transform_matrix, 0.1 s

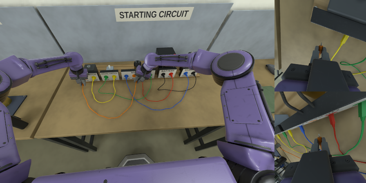R 623 -49 956, 16 40 -90, -15 -89 -43, 13. L 630 329 955, 7 19 -98, 11 -98 -18, 13. Base. Head -5 53. Camera 125 -6 1487, 60 -6 -80, -9 -100 0
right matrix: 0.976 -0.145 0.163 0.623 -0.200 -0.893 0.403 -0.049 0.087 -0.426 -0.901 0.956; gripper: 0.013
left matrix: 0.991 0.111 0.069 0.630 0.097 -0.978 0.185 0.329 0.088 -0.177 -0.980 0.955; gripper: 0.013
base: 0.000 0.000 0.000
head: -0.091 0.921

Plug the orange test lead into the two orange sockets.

right matrix: 0.992 -0.034 0.119 0.653 -0.086 -0.881 0.466 -0.039 0.089 -0.472 -0.877 0.943; gripper: 0.000
left matrix: 0.995 -0.010 0.099 0.662 -0.030 -0.980 0.195 0.332 0.095 -0.197 -0.976 0.944; gripper: 0.000
head: -0.091 0.920
